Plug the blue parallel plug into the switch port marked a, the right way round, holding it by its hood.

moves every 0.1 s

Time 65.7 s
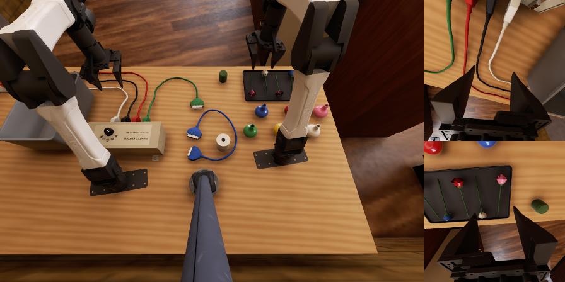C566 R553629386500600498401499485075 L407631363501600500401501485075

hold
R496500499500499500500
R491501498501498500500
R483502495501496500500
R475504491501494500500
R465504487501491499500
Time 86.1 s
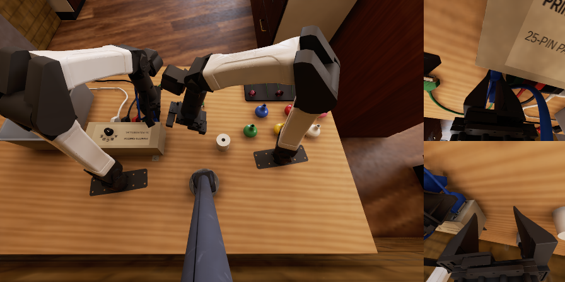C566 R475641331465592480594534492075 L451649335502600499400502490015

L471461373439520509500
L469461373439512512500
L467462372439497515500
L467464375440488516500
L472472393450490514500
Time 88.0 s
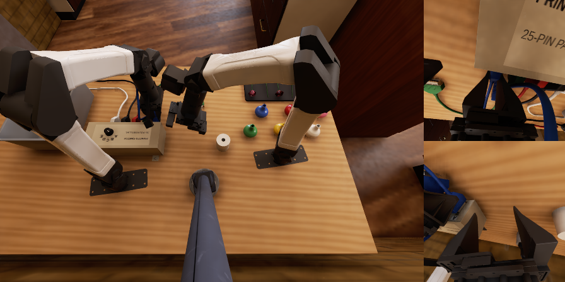C566 R475641332466592480594534492075 L451649338502600503400502497028

R513491499 L501498501
R517488499 L502496501
R521485500 L502490502
R524485499 L502481502502500499500
R526485499 L503470502
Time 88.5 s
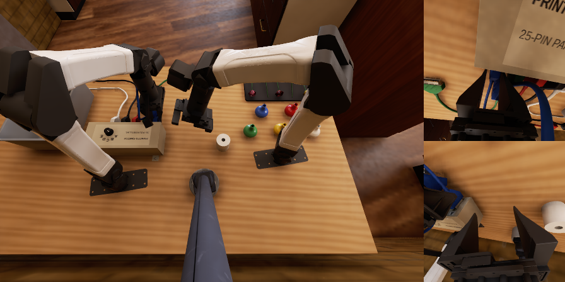C566 R480637331466592479594533492075 L451648337501600502400501498029

R527487498 L505461500
R527489497499501500500 L511456492
R524491496 L518455483
R519493497 L524457471
R514495498 L526460466
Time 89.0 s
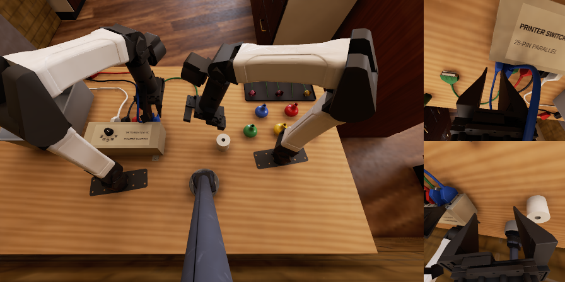C566 R490632331465592480594534491075 L456632332502600502400502498029

L522466468
R506499498 L516472476
L509480487504499498500
hold
L503487500
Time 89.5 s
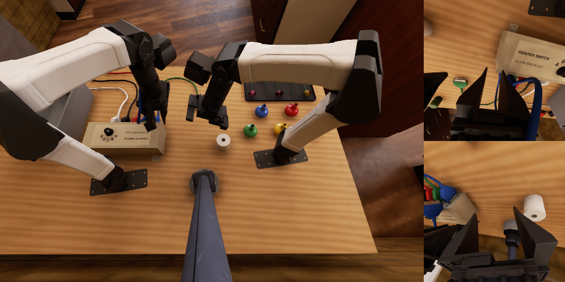C566 R492631331465592480594534491075 L462625322501600501400501497029

hold
hold
hold
L501494506502500497500
L501495513501501495500
L498495521501501492500
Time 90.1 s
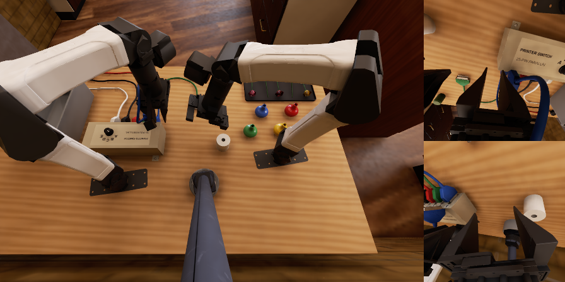C566 R492631331465592480594534491075 L462624324504600503400504498029

L494495528500501490500
L491499532499500487500
L490503532499500485500
L489507528499500482500
L489510523500501481500
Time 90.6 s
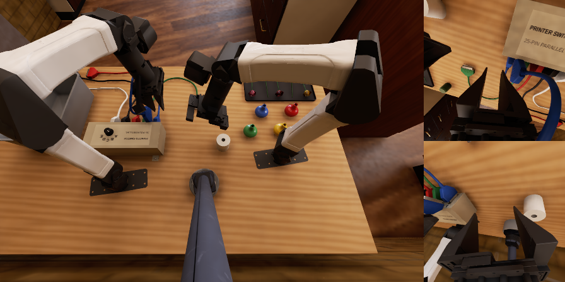C566 R492631331465592480594534491075 L459624336523597503403523499029

L490514516499501480500
L492518510498501481500
L494519507498500481500
L496519505499500482500
L497518502499500483500
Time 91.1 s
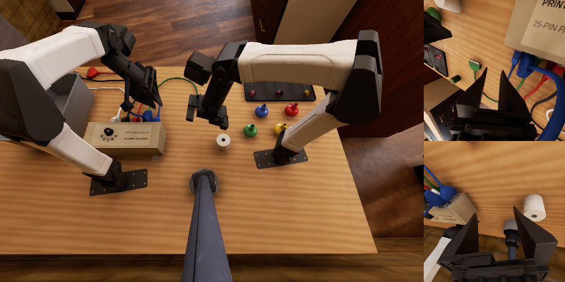C566 R492631331465592480594534491075 L456630342550587503413550500029

L498517500499500484500
L498516498499500486500
L499514497499500488500
L499512497499500491500
L499510498498500493500
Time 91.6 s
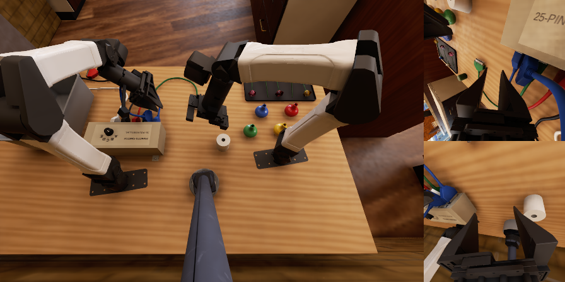C566 R492631331465592480594534491075 L455635342565576503424565501029

hold
hold
hold
hold
hold
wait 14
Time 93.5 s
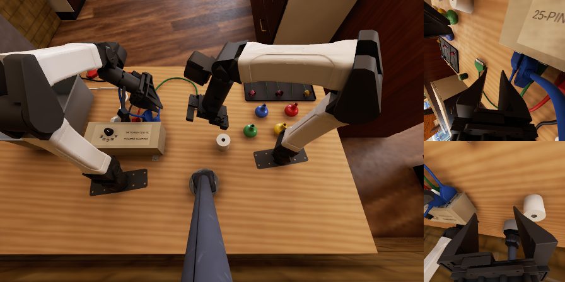C566 R492631331465592480594534491075 L455636342567574503426567500029

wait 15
L503499500501500501500
L506494502502500503500
L512492502502500507500
L519491501502500510500
L524491499500500514500
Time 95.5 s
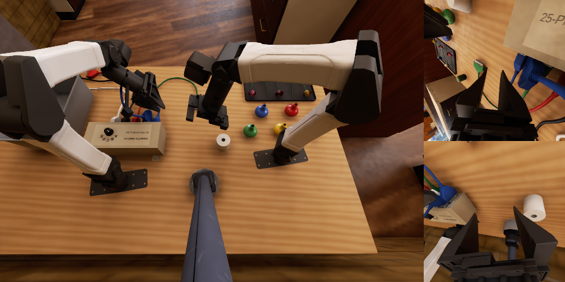C566 R492631331465592480594534491075 L458635342564577503423564500029

L527492497498499517500
L528488496498499519500
L528484496499499520500
L526482496499500519500
L522483496500500518500
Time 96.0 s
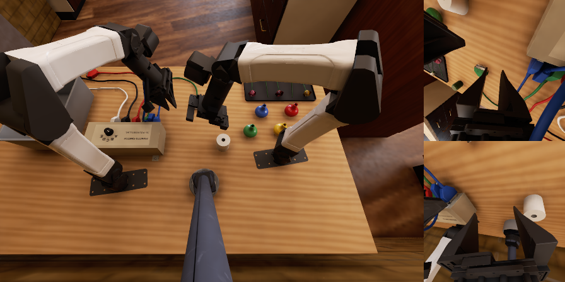C566 R492631331465592480594534491075 L470630340540592502408540499029

L516485496500499514500
L512488497500499510500
L507492498
L504495499500500503500
hold
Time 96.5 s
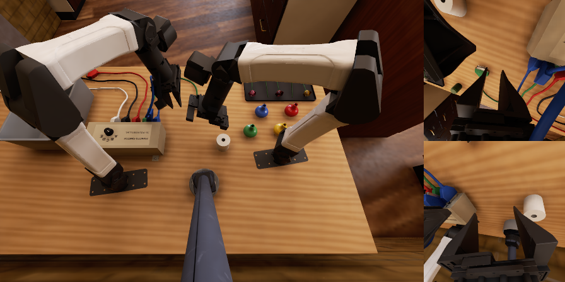C566 R492631331465592480594534491075 L474625339527596502404527498029

hold
hold
R505495506501502500500 L507498499500500497500
R509491515503504500500 L513497497500500493500
R516488524504508499500 L520498497500500487500
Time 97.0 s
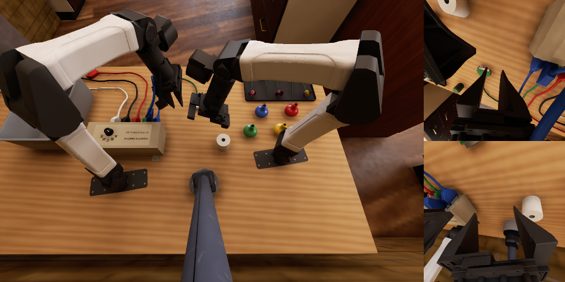C566 R494631333466592482594533489075 L477625339531595502405531499029

R523486532504512498500 L526499496500500484500
R534483537504516497500 L532496495500500480500
R544482540504519496500 L536493495501501478500
R552481538504521496500 L539492495501501477500
R557482535503522495500 L540491496500501479500
